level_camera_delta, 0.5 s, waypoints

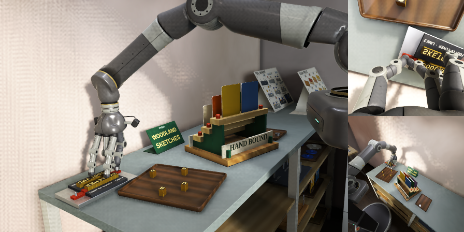R -223 357 975, 0 100 1, -36 1 -93, 0, tips 0 -11 176, 30 98 175, 0 11 179, -30 96 176. Base. Camera 1297, -1 21 98, 100 5 0

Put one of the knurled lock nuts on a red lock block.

R500502502499626500500t500510496i500500500m500483492r500500500 B500500500
